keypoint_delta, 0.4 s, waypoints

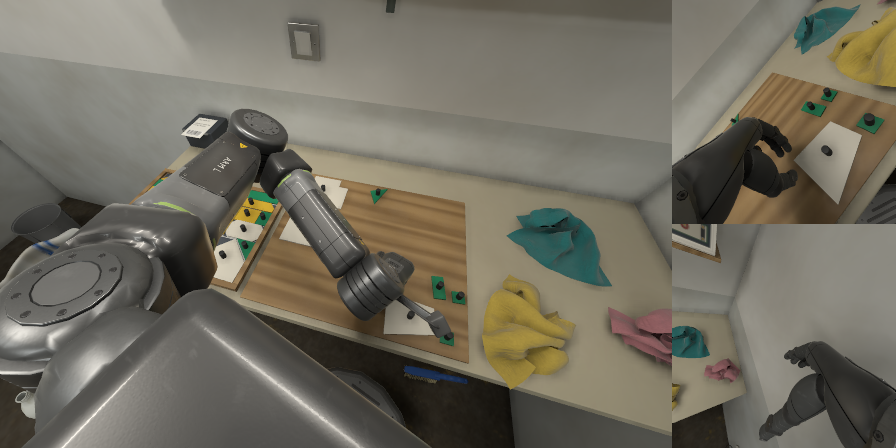R 583 -21 -29, 0 100 0, 89 0 45, 96, tips 15 -12 123, 21 106 124, 4 106 125, -13 107 122, -28 104 102. L 117 533 230, -1 100 0, -58 0 -81, 26, tips 15 -26 124, 24 -67 125, 6 -68 126, -10 -40 66, -22 -39 59. Base. Head 33 52. Camera 600, 0 79 61, 100 0 0

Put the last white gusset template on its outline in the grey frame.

R500500500500500499499499500 L546513466502500504502500492t500500500i500500500r500500500l501500500 B500500500
